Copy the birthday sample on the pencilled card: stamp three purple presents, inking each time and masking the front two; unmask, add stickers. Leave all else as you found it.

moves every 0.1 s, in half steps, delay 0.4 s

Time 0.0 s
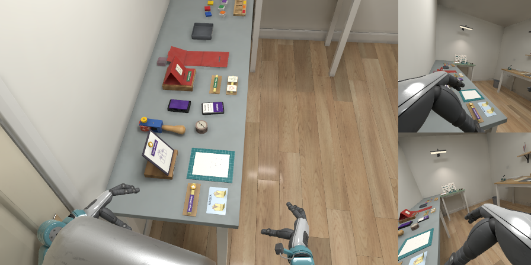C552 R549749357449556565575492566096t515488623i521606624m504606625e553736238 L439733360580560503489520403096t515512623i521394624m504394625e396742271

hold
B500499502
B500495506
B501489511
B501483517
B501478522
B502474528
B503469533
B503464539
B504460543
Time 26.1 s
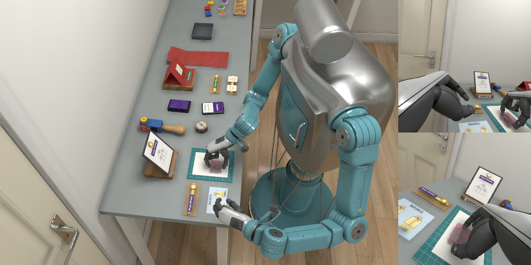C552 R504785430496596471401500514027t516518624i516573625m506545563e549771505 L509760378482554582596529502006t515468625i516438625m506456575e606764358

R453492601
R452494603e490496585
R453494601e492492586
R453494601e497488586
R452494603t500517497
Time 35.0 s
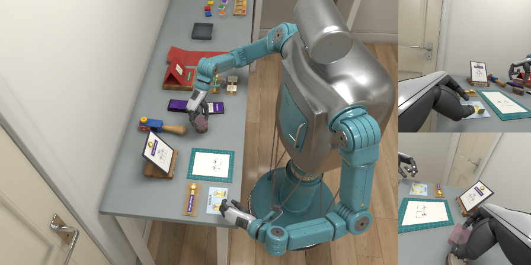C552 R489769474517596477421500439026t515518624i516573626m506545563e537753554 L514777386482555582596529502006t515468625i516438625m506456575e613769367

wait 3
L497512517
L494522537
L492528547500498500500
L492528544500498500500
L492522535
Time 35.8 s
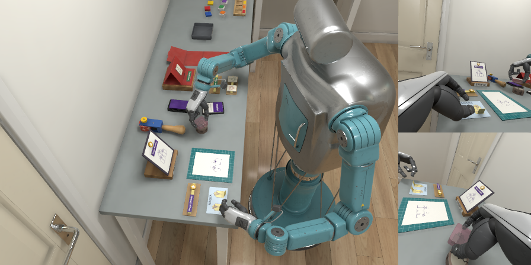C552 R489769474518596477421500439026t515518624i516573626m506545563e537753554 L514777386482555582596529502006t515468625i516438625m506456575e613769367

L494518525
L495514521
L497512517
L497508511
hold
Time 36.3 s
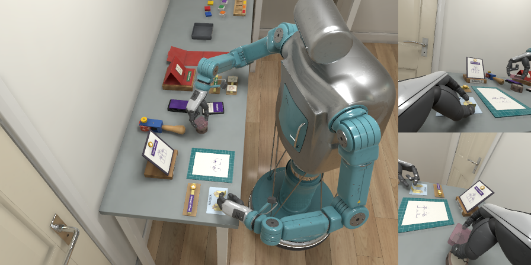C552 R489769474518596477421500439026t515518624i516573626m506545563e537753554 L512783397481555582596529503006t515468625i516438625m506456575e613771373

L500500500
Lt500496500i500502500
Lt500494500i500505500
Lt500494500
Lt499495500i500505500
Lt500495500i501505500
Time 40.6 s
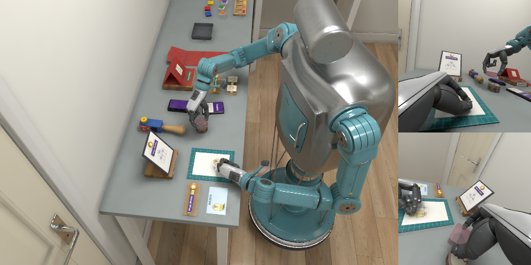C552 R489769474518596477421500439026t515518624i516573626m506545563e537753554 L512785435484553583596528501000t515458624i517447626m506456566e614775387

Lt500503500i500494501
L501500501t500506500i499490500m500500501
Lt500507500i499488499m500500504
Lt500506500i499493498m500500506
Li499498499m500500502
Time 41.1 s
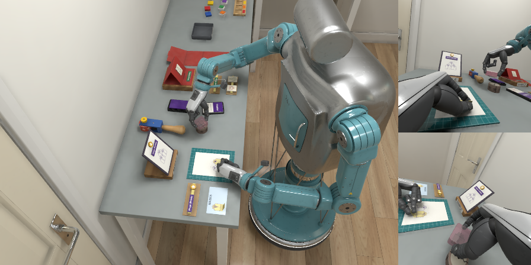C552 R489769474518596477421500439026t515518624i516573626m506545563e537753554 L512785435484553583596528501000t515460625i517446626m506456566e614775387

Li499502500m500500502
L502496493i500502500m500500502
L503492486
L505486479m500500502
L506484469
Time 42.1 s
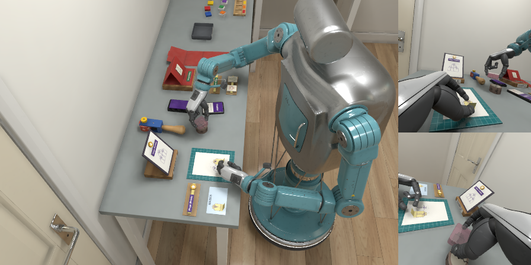C552 R489769474518596477421500439026t515518624i516573626m506545563e537753554 L514783430484553583596528501006t515468624i516438625m507456574e615774384

L498490398497500500500e495482455
L498490398497498500500
L498490398
L498492398
L498492401499500501500
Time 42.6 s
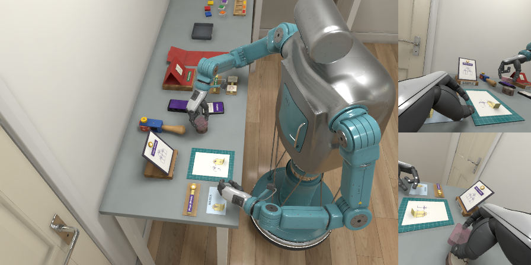C552 R489769474518596477421500439026t515518624i516573626m506545563e537753554 L513780405483553583596528502006t515468624i516438625m507456574e615770371

L498492418
L499492439
L500496466500498500500
hold
hold
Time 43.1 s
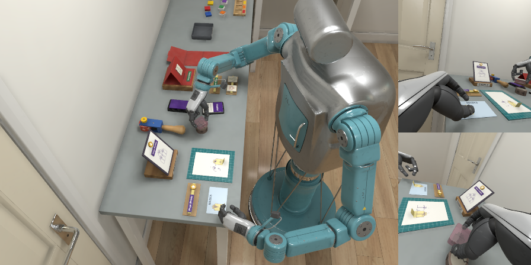C552 R489769474517596477421500439026t515518624i516573626m506545563e537753554 L513777379482554582596529502006t515468624i516438625m507456574e613765360

hold
L497512517
L494524534499500499500
L490530544
L491528542
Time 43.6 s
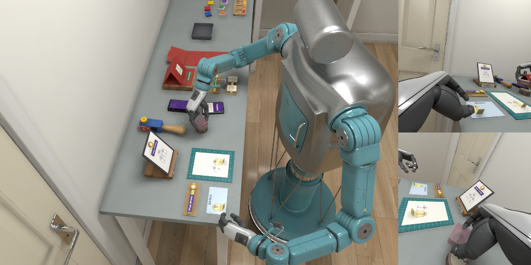C552 R489769474518596477421500439026t515518624i516573626m506545563e537753554 L513776373481554582596529503006t515468624i516438625m507456574e611764358

L492522535
L495516527
L496514518
L497512517
L497508511
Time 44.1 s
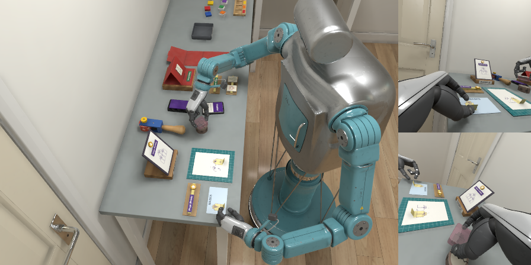C552 R489769474518596477421500439026t515518624i516573626m506545563e537753554 L511782381482554582596528503006t515468624i516438625m507456574e611766362

hold
hold
Lt500497500i500502500
Lt500495500i500504500
Lt500495500i500504500
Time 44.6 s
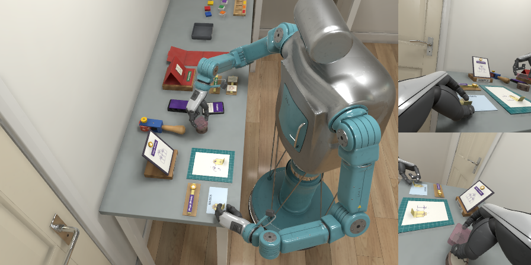C552 R489769474517596477421500439026t515518624i516573626m506545563e537753554 L510786386482554582596528503006t515468624i516438625m507456574e610768365

Lt500495500i501505500
Lt500495500i501505500
Lt500495500i501505500
Lt500496500i500505500
Lt500497499i500502499
Lt500495498i500504498m500500498
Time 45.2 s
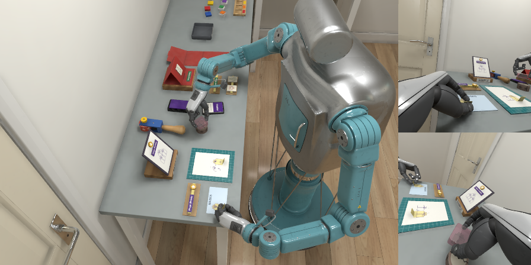C552 R489769474518596477421500439026t515518624i516573626m506545563e537753554 L510786386482554582596528503000t515463625i516442625m507456574e610768365

L500500500i501504498m500500497
Lt501491498i501505498m500500497
Lm500500497
Lt501492498m500500497
Lm500500497
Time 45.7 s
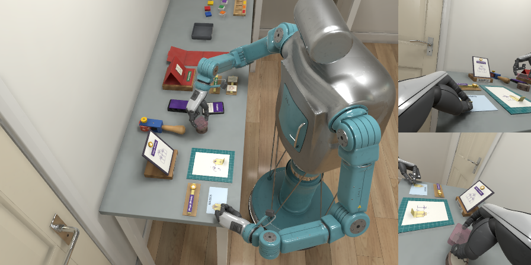C552 R489769474518596477421500439026t515518624i516573626m506545563e537753554 L510785386482554582596528503000t515459625i516448626m507456573e610768365

L501490507
L501474518
L501472544
L503484578
L503496600500502503500
L504500608
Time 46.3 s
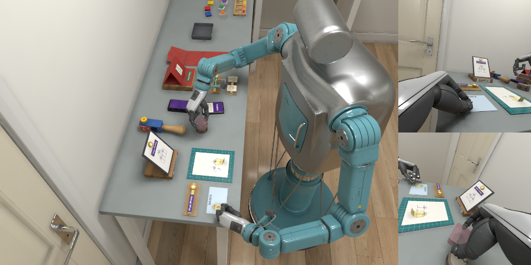C552 R489769474518596477421500439026t515518624i516573626m506545563e537753554 L510785386482554582596528503000t515459625i517449625m507456568e610768365

L504502608501502501500
L503500606501502501500
L503504592501502501500
L502514568501502501500
L501516541
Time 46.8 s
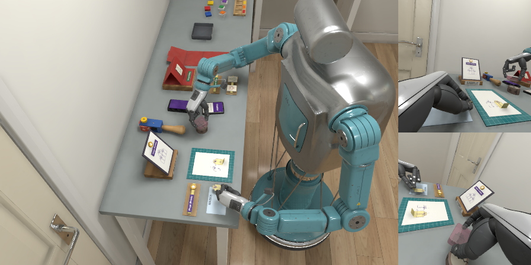C552 R489769474518596477421500439026t515518624i516573626m506545563e537753554 L511781407482555582596529502000t515459625i517449625m507456567e613770371

L500510517
hold
hold
hold
hold
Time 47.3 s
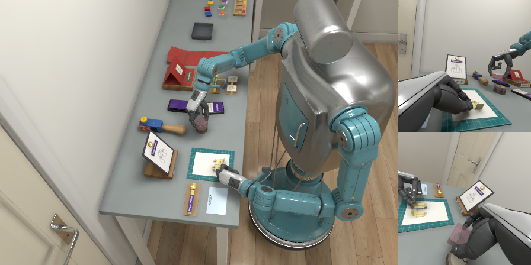C552 R489769474517596477421500439026t515518624i516573626m506545563e537753554 L511783427483554583595530500000t515459625i517449625m507456567e613774381

hold
L501500499
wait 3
L499504499499502496500
L499506499499502493500
L499506499499502493500
L499508499
hold
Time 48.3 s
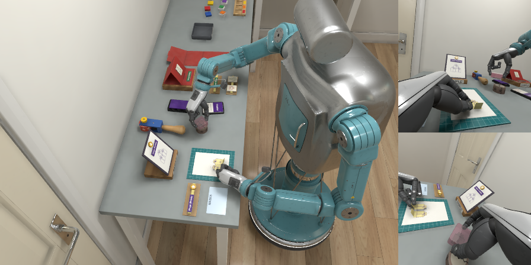C552 R489769474518596477421500439026t515518624i516573626m506545563e537753554 L512784428483554583595530500000t515459625i517449625m507456567e614774381

L500502500501500499500
hold
hold
Lt500496499i500502500
Lt499500500i500499500
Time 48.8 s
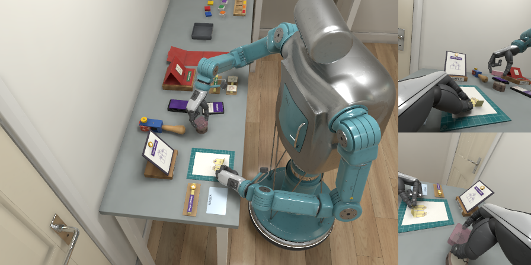C552 R489769474517596477421500439026t515518624i516573626m506545563e537753554 L511785427486555582596526499000t515459625i517449625m507456567e612774380

Lt500501500i500499500
Lt500502500i500499500
Lt501503500i500499501
Lt500503500i499498501
Lt500507500i499493500m500500503
Lt500508499i499491499m500500505
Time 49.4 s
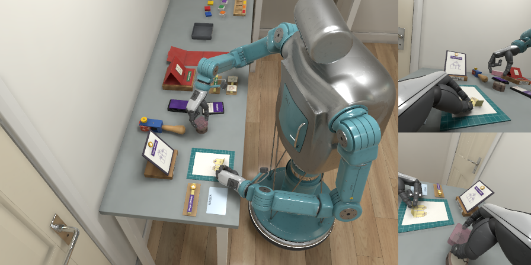C552 R489769474518596477421500439026t515518624i516573626m506545563e537753554 L511785427486555583597526499000t515460625i517447626m507456567e612774380

Lt500504499i500493499m500500505
Li500497499
Lm500500502
hold
L500498497
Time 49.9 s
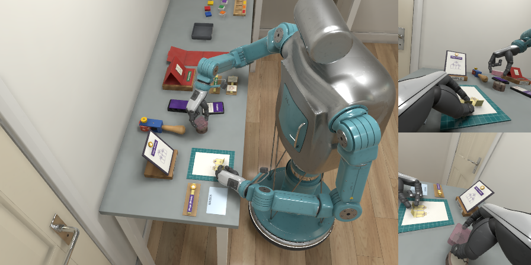C552 R489769474518596477421500439026t515518624i516573626m506545563e537753554 L511785427486555583597526499003t515467625i516441626m507456570e612774380

L502494490
L503488483
L505484473
L506478466e507494485
L509472461500498503500
L510468453
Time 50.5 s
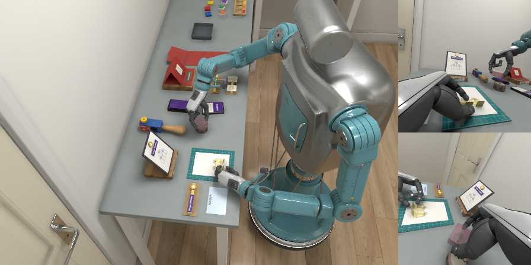C552 R489769474518596477421500439026t515518624i516573626m506545563e537753554 L512784426486555583597526499006t515468624i516438625m507456574e612774380

L513464448500498503500
L512464449500498503500
L510470459500498503500
L506482475
L503494489
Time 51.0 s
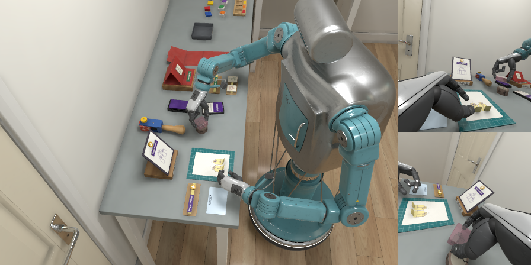C552 R489769474518596477421500439026t515518624i516573626m506545563e538753554 L514778416485555582596527500006t515468624i516438625m507456574e614772374

L500500497
hold
hold
R493500515500508500500
R481500532500518500500
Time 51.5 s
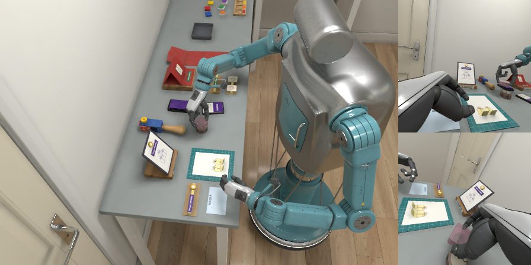C552 R489769474518596477421500439026t515518624i516573626m506545563e538753554 L515772408483554582596529501006t515468624i516438625m507456574e617769369

R471500551500526500500
R465502559499532499500
R462502565500534500500
R464502566500536500500
R464502566500536500500
R462500565500536500500
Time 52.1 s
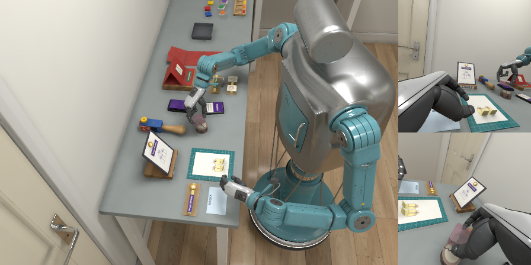C552 R487769478516596475416500446026t515518624i516573626m506545563e540752558 L515772408483554582596529501006t515468624i516438625m507456574e617769369

R461500566501534501500
R461502566503534500500
R462502565501536499500
R465500562500534500500
R470500552500528500500
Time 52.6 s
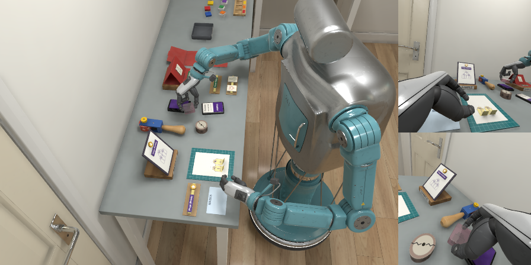C552 R475770497506595471402500478026t515518624i516573626m506545563e545750564 L515772408483554582596529501006t515468624i516438625m507456574e617769369

R478500538501520501500
R487500521501512501500
hold
hold
hold
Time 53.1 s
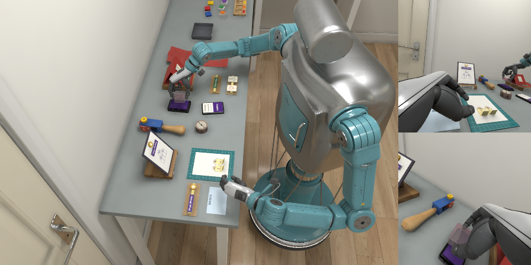C552 R466770513498595470400501508026t515518624i516573626m506545563e547749566 L515772408483554582596529501006t515468624i516438625m507456574e617769369

R501522499
R501542499
R500552500
R500546500
R500536500
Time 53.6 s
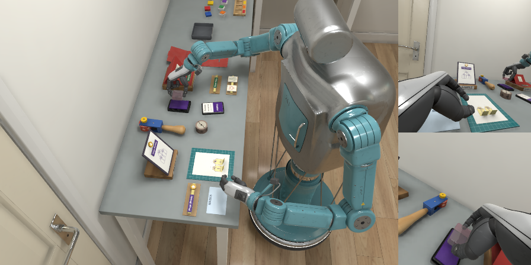C552 R464770516496596471401500513026t515518624i516573626m506545563e547749566 L515772408483554582596529501006t515468624i516438625m507456574e617769369

R500524500
R500514500
hold
hold
R501496499
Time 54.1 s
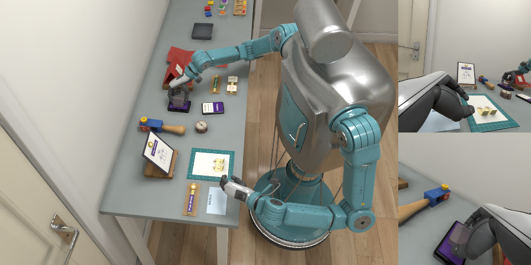C552 R464781516496596471401500513027t515518624i516573625m506545563e550753565 L515772408483554582596529501006t515468624i516438625m507456574e617769369

R501478499
R503452492
R510434479
R525450448
R536478417
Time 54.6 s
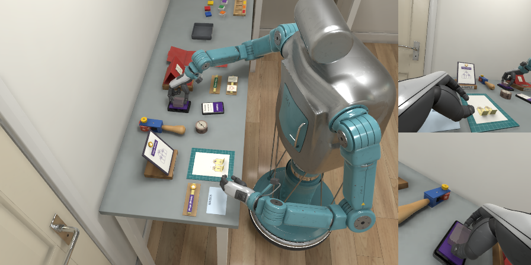C552 R464781516496596471401500513027t516518624i516573626m506545563e551753565 L515772408483554582596529501006t515468624i516438625m507456574e617769369

R544494402 L500500500
R544498399e477528447
R545500400
R544500402
R544498399
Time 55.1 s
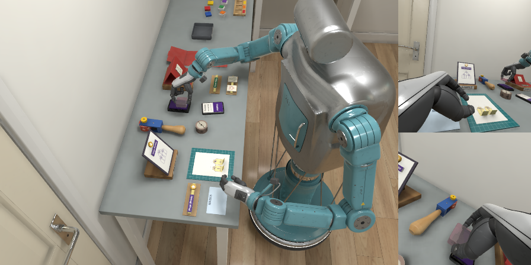C552 R470771503496596471401500513027t516518624i516573626m506545563e546753561 L515772408483554582596529501006t515468624i516438625m507456574e617769369

R544498399
R545500400
R544502402
R544504402e488512416
R544506402e493508418
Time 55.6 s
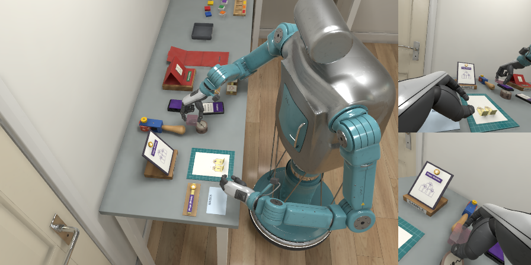C552 R482770476496596471401500513027t516518624i516573626m506545563e540761544 L515772408483554582596529501006t515468624i516438625m507456574e617769369

R544514402e502508419
R542522406e511508425
R536526423t500516497i502483496
R526522444
R513514470
